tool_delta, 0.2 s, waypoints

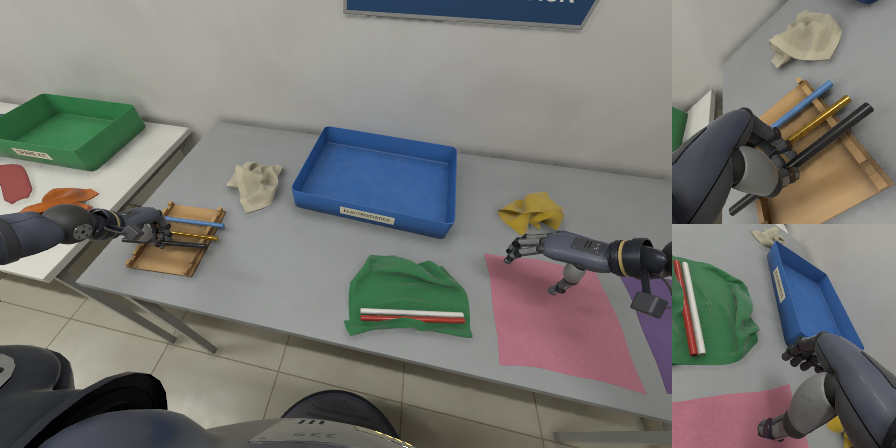R 408 509 267, -5 100 6, -68 -8 73, 80, tips 15 0 124, 21 94 125, 4 94 125, -12 95 121, -28 95 107. L -449 582 401, 0 100 0, -20 0 -98, 6, tips 16 -33 125, 23 -55 126, 3 -54 125, -13 -50 121, -28 -49 109. Base. Head 10 52. Camera 642, 0 79 61, 100 0 0

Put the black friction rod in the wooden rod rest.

R500500500500500500501t500500500i500500500m500500500r500500500 L501504502499500494494t502474490i497515494m501507496r500501500l500500499 B500500500 E500500
